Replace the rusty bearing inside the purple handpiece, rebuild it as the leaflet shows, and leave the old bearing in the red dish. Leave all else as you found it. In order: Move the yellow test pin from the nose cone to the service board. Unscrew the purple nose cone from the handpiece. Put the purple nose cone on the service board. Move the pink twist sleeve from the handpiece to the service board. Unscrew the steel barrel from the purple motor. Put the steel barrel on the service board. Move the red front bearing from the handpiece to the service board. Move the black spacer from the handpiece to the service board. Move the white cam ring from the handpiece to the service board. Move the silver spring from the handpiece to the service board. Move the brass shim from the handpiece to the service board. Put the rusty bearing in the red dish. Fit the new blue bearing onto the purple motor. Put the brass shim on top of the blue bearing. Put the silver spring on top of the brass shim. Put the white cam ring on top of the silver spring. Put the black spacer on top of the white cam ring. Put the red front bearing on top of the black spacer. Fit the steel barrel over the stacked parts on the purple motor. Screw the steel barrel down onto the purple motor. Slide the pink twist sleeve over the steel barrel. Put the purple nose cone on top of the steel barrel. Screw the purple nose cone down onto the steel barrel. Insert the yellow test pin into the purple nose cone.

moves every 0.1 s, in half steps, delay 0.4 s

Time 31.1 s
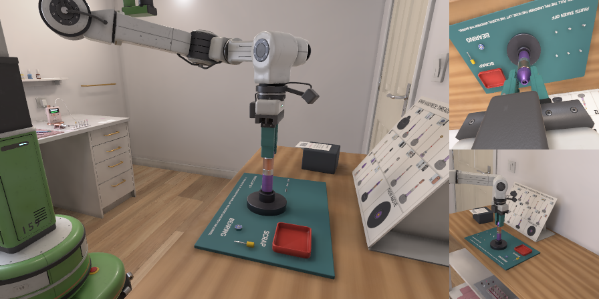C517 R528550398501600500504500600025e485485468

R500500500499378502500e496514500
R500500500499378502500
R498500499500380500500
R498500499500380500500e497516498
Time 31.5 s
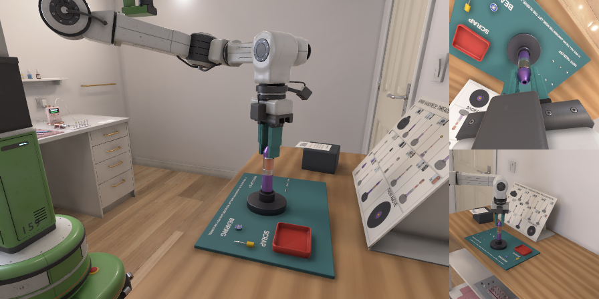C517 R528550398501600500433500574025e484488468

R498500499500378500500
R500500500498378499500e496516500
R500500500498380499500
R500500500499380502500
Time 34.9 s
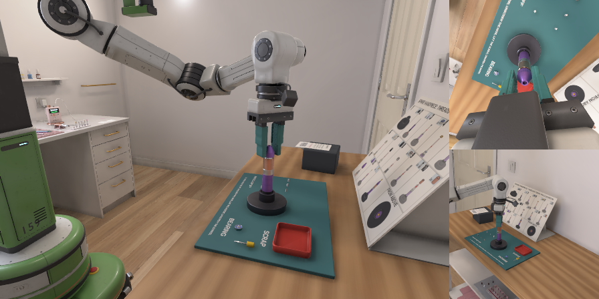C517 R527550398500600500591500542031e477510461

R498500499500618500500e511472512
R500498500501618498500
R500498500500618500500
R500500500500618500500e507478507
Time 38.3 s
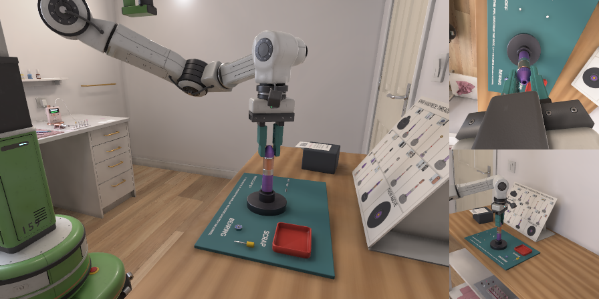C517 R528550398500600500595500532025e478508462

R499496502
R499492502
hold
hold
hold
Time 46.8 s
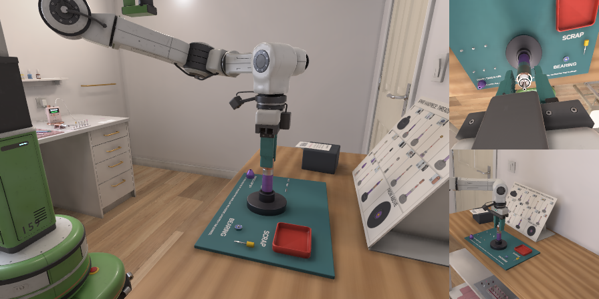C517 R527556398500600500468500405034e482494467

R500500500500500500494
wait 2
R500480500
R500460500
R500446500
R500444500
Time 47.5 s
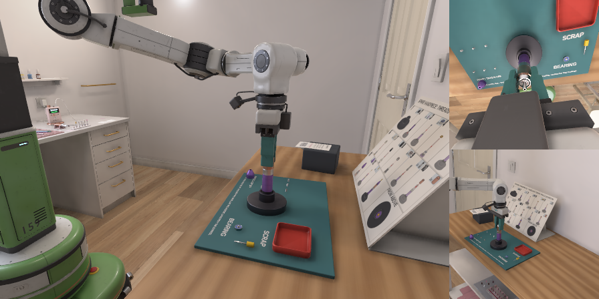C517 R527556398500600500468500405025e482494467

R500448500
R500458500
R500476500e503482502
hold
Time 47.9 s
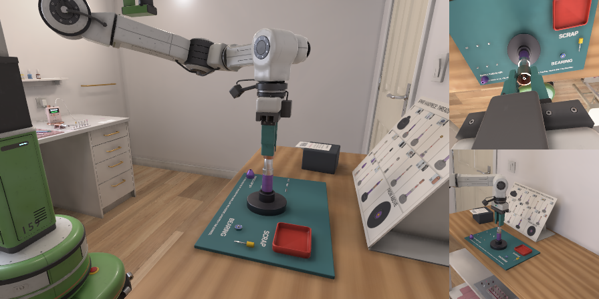C517 R527546398500600500468500405025e483489468

hold
hold
R489500528
R478506560
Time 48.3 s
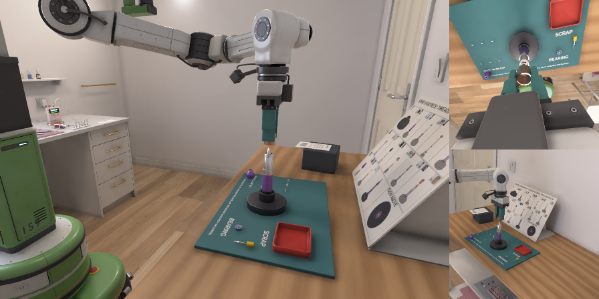C517 R527540398500600500468500405025e484486468

R473520583
R469534585
R471552582e455526571
R474568574
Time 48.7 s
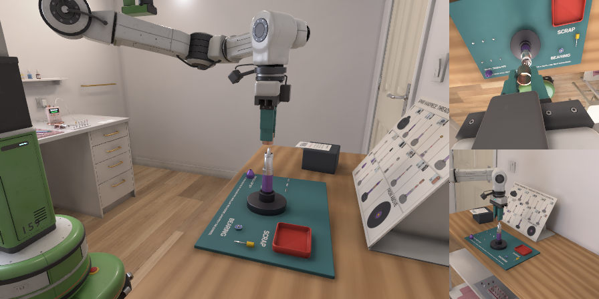C517 R525541404501600500468500405025e482487474

R480578561
R483580549
R488572533
R493560519
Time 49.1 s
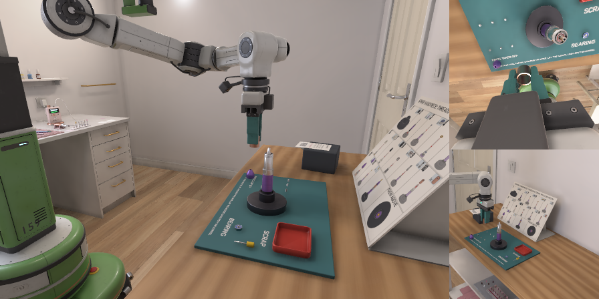C517 R519552421500600500468500405025e472493489

R496556509e488520500
R498556506
R501554503
R500546500
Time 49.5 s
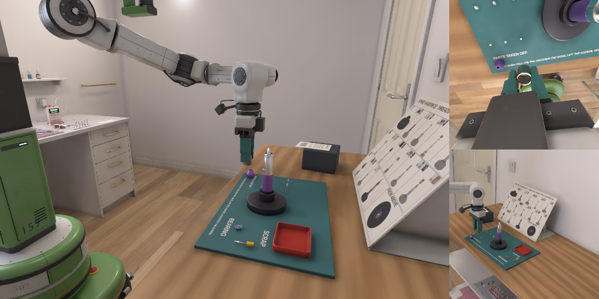C517 R517567428500600500468500405025e465502493

R500526500
hold
hold
hold
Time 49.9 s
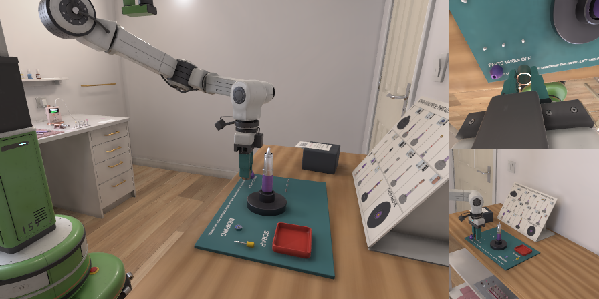C517 R517578429500600500468500405025e464506491

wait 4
R498506499
R498512499
hold
R500502500
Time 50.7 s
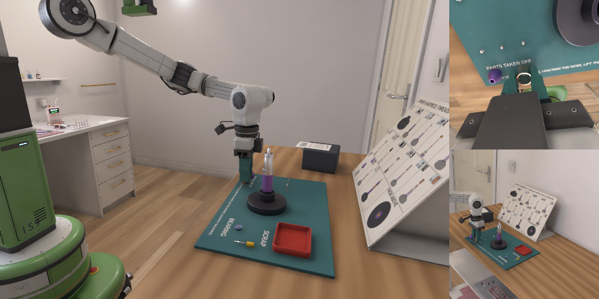C517 R517579429500600500468500405025e464507491

hold
hold
R500500500500500500512
hold
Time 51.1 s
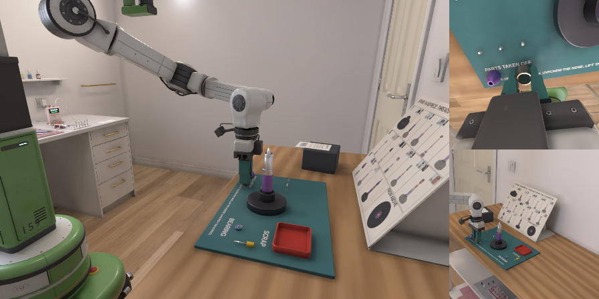C517 R517581429500600500468500405025e463508491

hold
hold
hold
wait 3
R500484500
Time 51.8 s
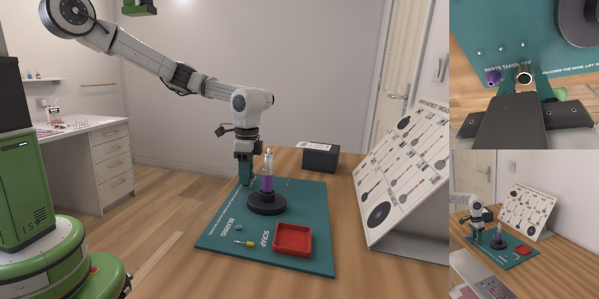C517 R517581429500600500468500405037e463508491

R500466500
R500448500
R499438497500508500500e512466510
R502434494500546500500e520452510
R504434491500588500500e525444506
R505434484502610501500e527442498
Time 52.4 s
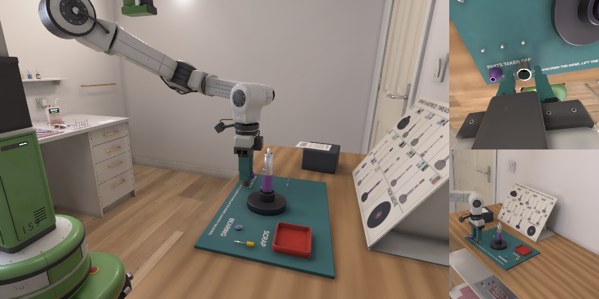C517 R517575429500600500468500405037e464505492

R507432478502614501500e529442492
R507432474500616500500e526446488
R508432472500614500500e526446486
R511436469500614500500e527448480
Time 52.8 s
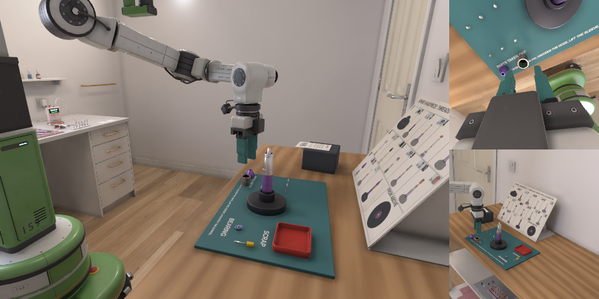C517 R517561427500600500424500434037e469494493

R511444464500614500500e528452475
R514454459500616500500
R517464451500616500500
R518478443500614500500
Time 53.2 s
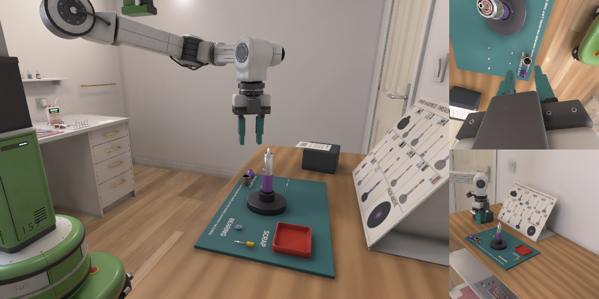C517 R519547421500600500401500512037e474483490

R521490437500614500500e529486443
R521496437500614500500e528482442
R521500442500614500500e524488444
R514508456500614500500e516500456
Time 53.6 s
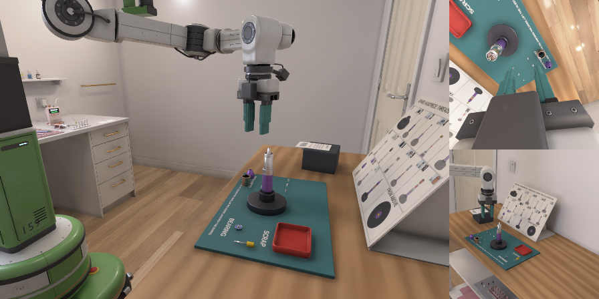C517 R523539409500600500452500588037e480477482

R507514474500610500500e507502478
R502516489498588499500
R502516497498558499500
R501510498500530500500
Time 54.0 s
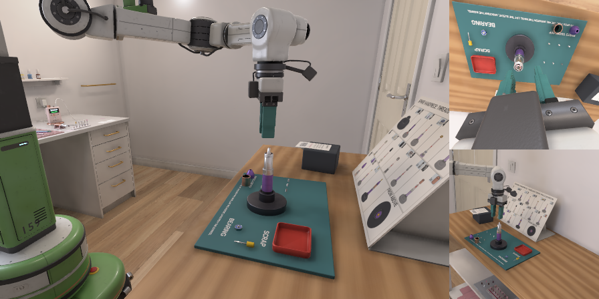C517 R527539399500600500523500597037e485475470

hold
hold
hold
R500516500
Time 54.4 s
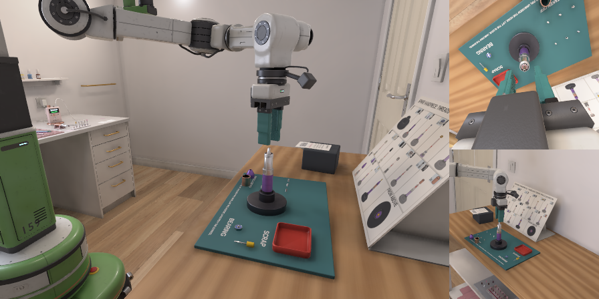C517 R527543397500600500564500577037e486476469

R500534500498498499500
R500546500
R499546502500496500500
R500546500
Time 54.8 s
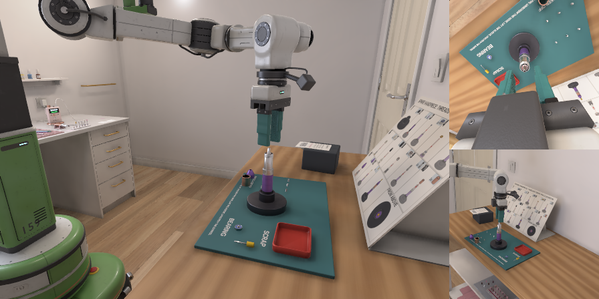C517 R527544397500600500565500576037e486477468

R500546500e498520492
R500542500501498498500e498514496
R500536500
R498522499
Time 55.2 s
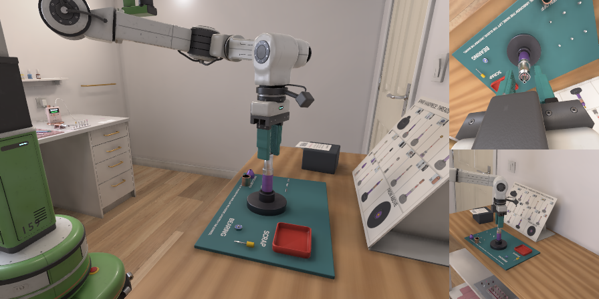C517 R527554398500600500563500578037e485483468

hold
hold
hold
R500498500498500499463
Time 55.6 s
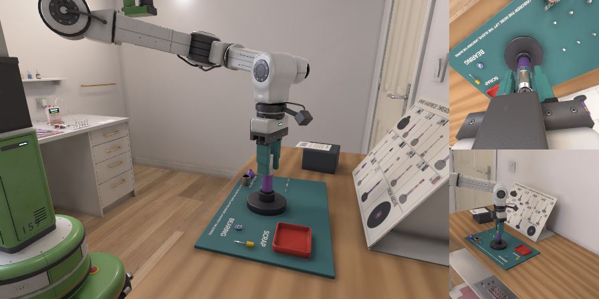C517 R527561397500600501562499578037e485486466

hold
hold
R500500500
hold
hold
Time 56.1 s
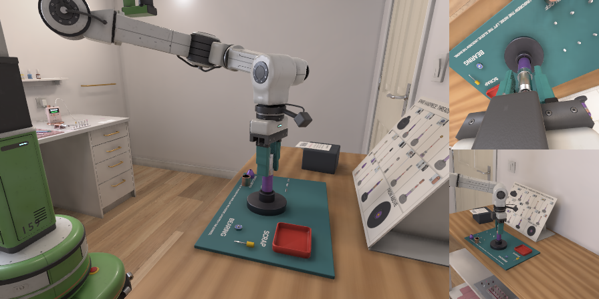C517 R527561398501600500562500578037e485486467

R500500500502492501500
R500500500500454500500
R500500500500412500500
R500500500499390502500e498508499
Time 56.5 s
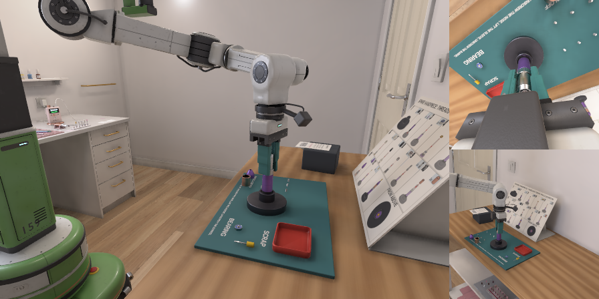C517 R527561398501600500562500578025e485486467

R500500500500386500500
R500500500500386500500
R501500498498386499500e496510502
R500500500498386499500
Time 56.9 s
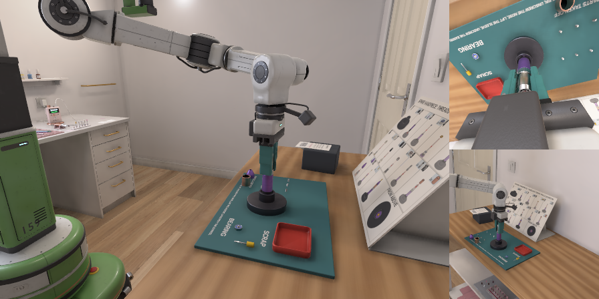C517 R527561398500600500525500597025e484488467

R500500500500386500500
R502500501500386500500e496514500
R502500501498386499500
R502500501498386499500e496512502
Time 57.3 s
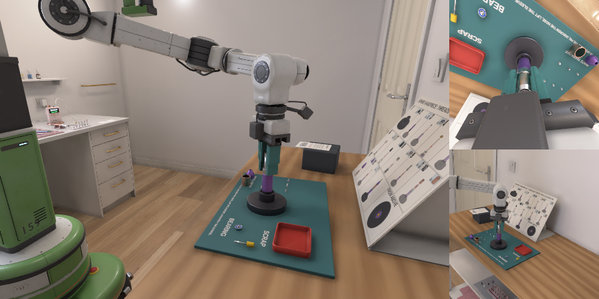C517 R527561398500600500445500583025e484490467

R502500501500386500500
R502500501500386500500
R500500500498386499500e494516501
R500500500500386500500
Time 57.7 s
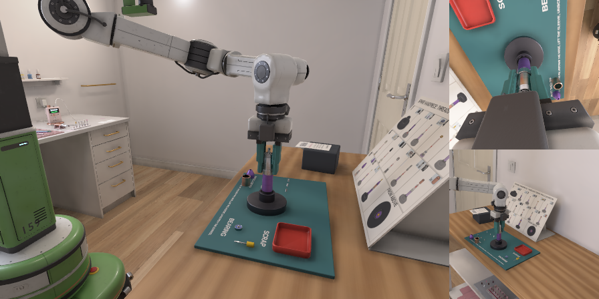C517 R527561398500600500401500515025e483493467

R502500501500386500500
R499500502500386500500e493516500
R499500502500386500500
R499500502500386500500
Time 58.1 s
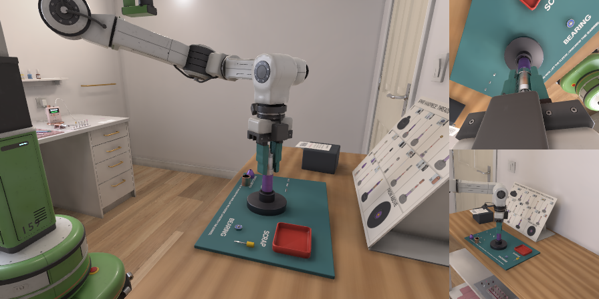C517 R528561398500600500429500430025e482496466

R500498500500386500500e492522497
R500498500500386500500
R499498502500386500500e492518497
R499498502498386499500
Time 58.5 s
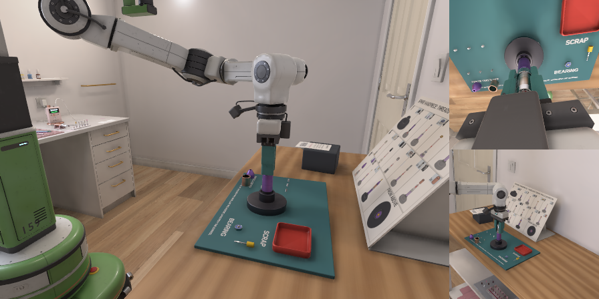C517 R528561398500600500494500400025e480500466

R500498500500386500500e492520495
R500498500500386500500
R500498500498386499500e490524494
R500498500498386499500
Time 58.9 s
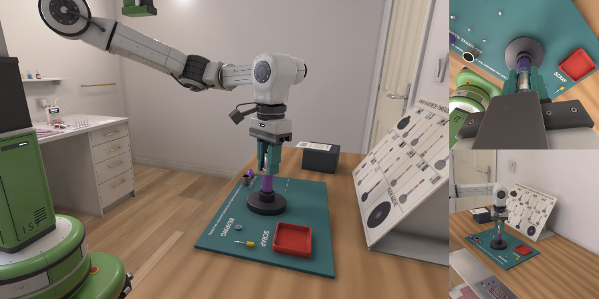C517 R528561398500600500570500428025e479505465

R500498500500394500500e491520492
R500498500500432500500
hold
hold
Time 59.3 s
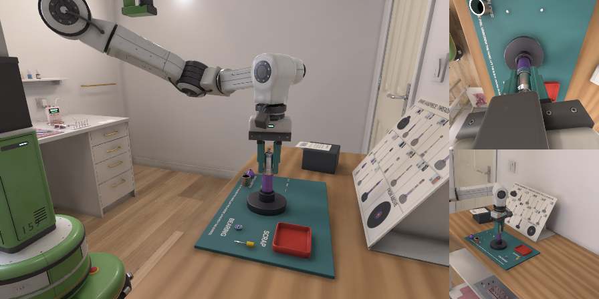C517 R527561398500600500600500504025e477510463

hold
R500498500500500500510
R500498500500500500506
hold
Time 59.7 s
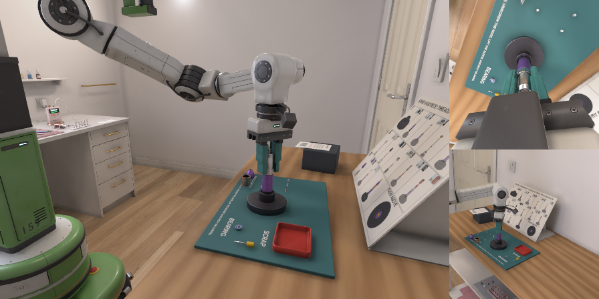C517 R527561398500600500590500543025e476511462

hold
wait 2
R498500499500526500500
R498500499500574500500e506484509
R499500502500608500500
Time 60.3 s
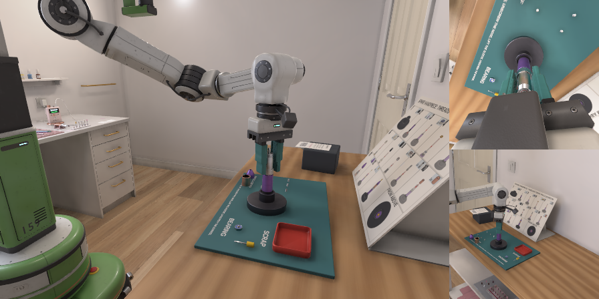C517 R528561398500600500590500543031e476511462

R499500502500618500500e511472512
R500500500500620500500
R500498500500622500500
R500498500500622500500e509476508
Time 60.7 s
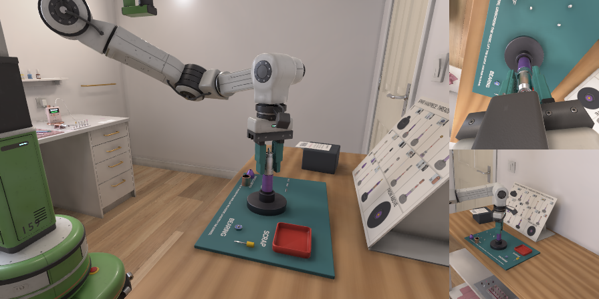C517 R527561397500600500600500509031e477509463

R500498500500620500500
R500500500500620500500e510472506
R498500499500622500500
R500498500500622500500
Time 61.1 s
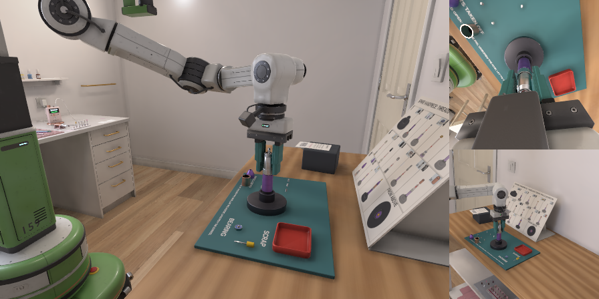C517 R527561398500600500571500429031e479503465

R500498500500620500500
R498500499500620500500e508478503
R500500500500622500500
R500498500500622500500
